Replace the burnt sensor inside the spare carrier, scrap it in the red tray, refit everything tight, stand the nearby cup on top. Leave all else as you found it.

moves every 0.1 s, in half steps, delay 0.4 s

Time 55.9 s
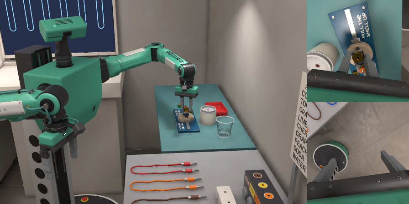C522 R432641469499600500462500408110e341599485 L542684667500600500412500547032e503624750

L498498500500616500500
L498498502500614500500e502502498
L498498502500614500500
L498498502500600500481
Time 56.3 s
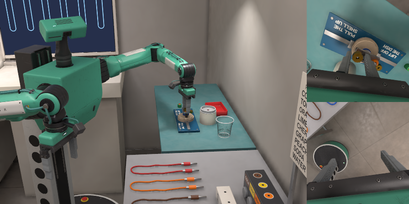C522 R432641469499600500462500408110e341599485 L542684667500600500476500597032e503625751

L498500502500524500500
L498500502500438500500e502496498
L498498502500394500500
L498498502498384500500
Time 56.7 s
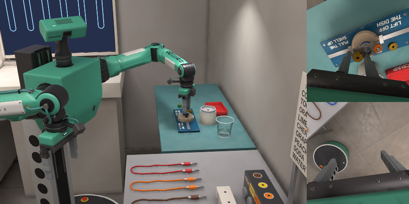C522 R432641469499600500462500408110e341599485 L542683666500600500556500583032e503625751

L498498502498384500500e501494496
L498498502500384500500
L498498502500384500500
L498498502500384500500
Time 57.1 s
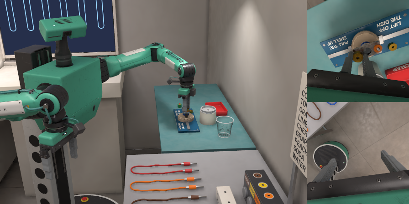C522 R432641468499600500462500408110e341599485 L542683667500600500537500593023e503625751

L498498502500386500500e503496495
L498498502500386500500
L498498502500384500500
L498498502500384500500e502496498
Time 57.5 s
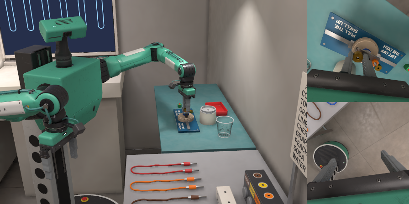C522 R432641469499600500462500408110e341600485 L542683666500600500455500589023e503624751

L498498502500384500500
L498498502500384500500
L498498502500384498500e500496500
L498498502500386498500
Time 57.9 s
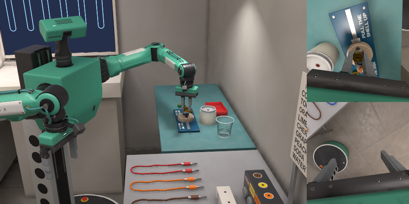C522 R432641468499600500462500408110e341599485 L542683666500600501404500527023e503624750

L496498503500386500500
L496498503500384500500e500496500
L496498503500384500500
L496498503500384500500
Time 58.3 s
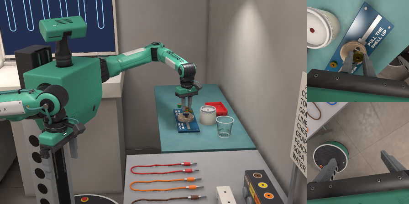C522 R432641469499600500462500408110e341599485 L542683666500600500416500446023e503624750

L496498503500384500500e500494500
L496498503500386500500
L496498503500386500500
L498498500500384500500e502496498
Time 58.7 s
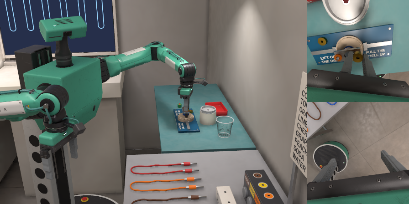C522 R432641469499600500462500408110e341599485 L542683666500600500483500401023e503623750

L498498500500384500500
L498498500498392498500
L498498500500432498500
L498498500500474500500
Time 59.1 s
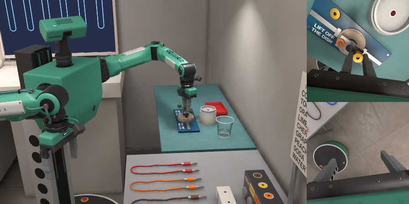C522 R432641469499600500462500408110e341599485 L542683667500600500561500421023e503622751

hold
hold
L498498500500546500510e502496498
L498498500500592500509
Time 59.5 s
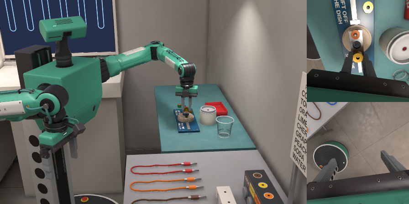C522 R432641469499600500462500408110e341599485 L542683667500600500598500480023e503622751

L498498502500614500500
L498500502500616500500e502502498
L498500502500616500500
L498498502500614500500
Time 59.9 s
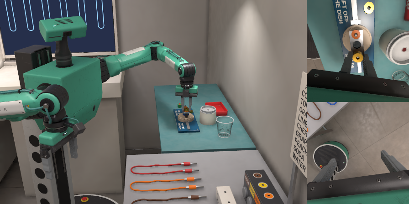C522 R432641469499600500462500408110e341599485 L542683666500600500596500471033e503622750

L498498502500616500500e503500495
L498500502500616500500
L498498502500616500500
L498500502500614500500e502502498
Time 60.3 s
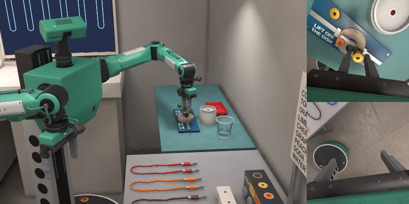C522 R432641469499600500462500408110e341600485 L542683666500600500543500410032e503622750

L500498502500614500500
L498498500502616500500
L498498500502616500500e502500500
L498498502500616500500
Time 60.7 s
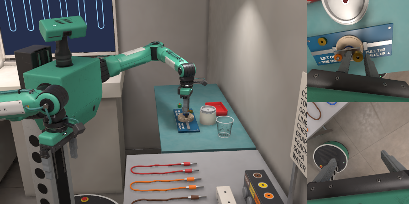C522 R432641469499600500462500408110e341599485 L542683667499600500462500408032e503623751

L498498502500614500500
L498500502500614498500e500502500
L498500500500616498500
L498498500500616500500
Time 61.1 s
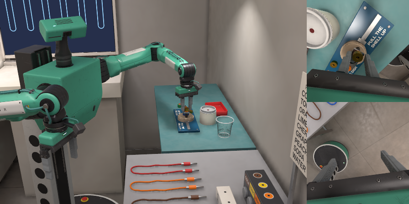C522 R432641469499600500462500408110e341599485 L542683666500600501406500466032e503623750

L498498502500616500500e502502498
L500498502500616500500
L498498502500614500500
L498500500500614500500e502498498
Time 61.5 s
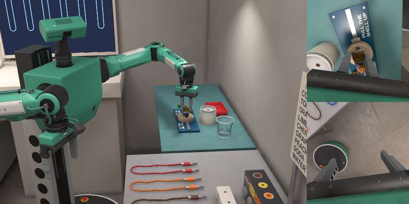C522 R432641469499600500462500408110e341599485 L542683666500600500412500547032e503624751

L498500500500616500500
L498498502500616498500
L498498502500614498500
L498498502500600500481e502498498
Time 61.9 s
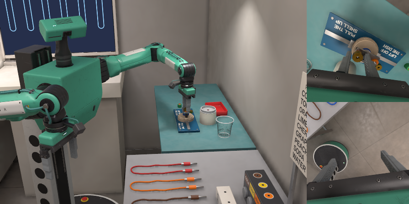C522 R432641469499600500462500408110e341599485 L542683667500600500476500597032e503625751

L500498502500522500500
L500498500500438500500
L500498500500394500500
L500498502500384500500e502496498
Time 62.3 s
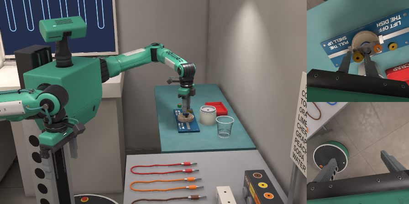C522 R432641469499600500462500408110e341599485 L542683667500600500556500583032e503625751

L500498502500382498500
L500498502500382498500
L500498502500384500500e503496495
L500498502500384500500
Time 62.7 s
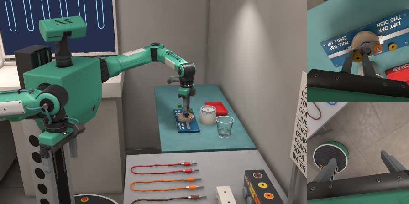C522 R432641469499600500462500408110e341599485 L542683667500600500537500593023e503625751

L500498502500384500500
L498498502500384498500e500496500
L498498502500384498500
L499498504500384500500
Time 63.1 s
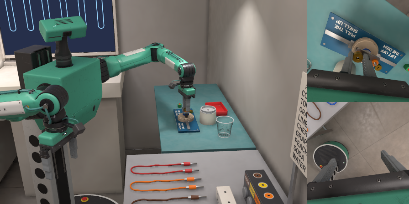C522 R432641469499600500462500408110e341599485 L542683666500600500456500590023e503624750

L499498504498386500500e501496496
L499498504500386500500
L498498502500384500500
L496498503500384500500e502496498
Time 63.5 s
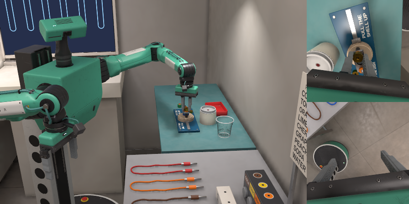C522 R432641468499600500462500408110e341599485 L542683666500600501404500527023e503624750

L496498503500384500500
L496498503500384500500
L496498503500384500500e500496500
L496498503500386500500
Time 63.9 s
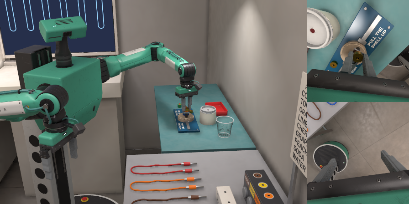C522 R432641468499600500462500408110e341600485 L542683666500600500415500447023e503624750

L496498503498386500500
L496498503498384500500e498496502
L496498503500384500500
L496498501500386500500
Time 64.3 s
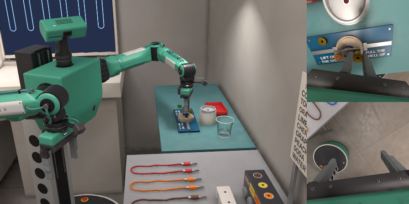C522 R432641469499600500462500408110e341599485 L543683666500600500483500401023e503623750

L496498501498386500500e501494496
L496498501498392500500
L498498500500430500500
hold
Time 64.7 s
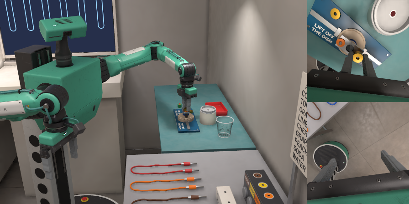C522 R432641469499600500462500408110e341599485 L543683667500600500562500421023e503622751

hold
hold
hold
L498498500500546500510
